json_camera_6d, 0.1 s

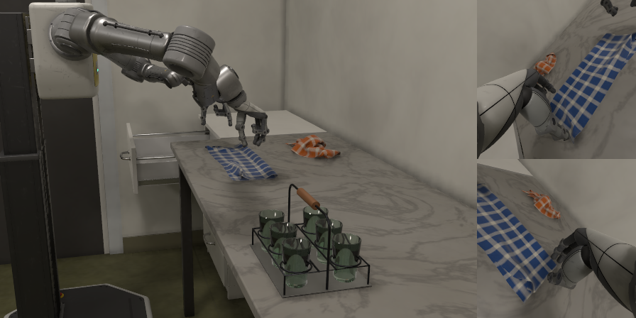R 40 -55 1701, 0 97 26, 85 -13 51, 29, tips 15 28 134, 25 73 135, 7 74 135, -11 44 71. L -84 -141 2026, 1 96 26, -99 -3 13, 60, tips 10 1 134, 16 -104 136, 6 -47 81, -11 -43 71. Base. Camera 1319, 0 -96 -26
{"right": {"position": [0.040, -0.055, 1.701], "rotation": [-0.526, -0.222, 0.821, 0.850, -0.134, 0.509], "gripper": 0.029, "thumb": [0.015, 0.028, 0.134], "index": [0.025, 0.073, 0.135], "middle": [0.007, 0.074, 0.135], "ring": [-0.011, 0.044, 0.071]}, "left": {"position": [-0.084, -0.141, 2.026], "rotation": [-0.133, 0.261, -0.956, -0.991, -0.029, 0.130], "gripper": 0.060, "thumb": [0.010, 0.001, 0.134], "index": [0.016, -0.104, 0.136], "middle": [0.006, -0.047, 0.081], "ring": [-0.011, -0.043, 0.071]}, "base": [0.000, 0.000, 0.000]}

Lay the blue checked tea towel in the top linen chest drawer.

{"right": {"position": [0.040, -0.055, 1.701], "rotation": [-0.526, -0.222, 0.821, 0.850, -0.134, 0.509], "gripper": 0.030, "thumb": [0.015, 0.028, 0.134], "index": [0.025, 0.073, 0.135], "middle": [0.007, 0.074, 0.135], "ring": [-0.011, 0.043, 0.071]}, "left": {"position": [-0.072, -0.132, 2.008], "rotation": [-0.276, 0.253, -0.927, -0.961, -0.068, 0.268], "gripper": 0.047, "thumb": [0.012, -0.009, 0.134], "index": [0.016, -0.094, 0.136], "middle": [0.006, -0.047, 0.080], "ring": [-0.011, -0.044, 0.072]}, "base": [0.000, 0.000, 0.000]}
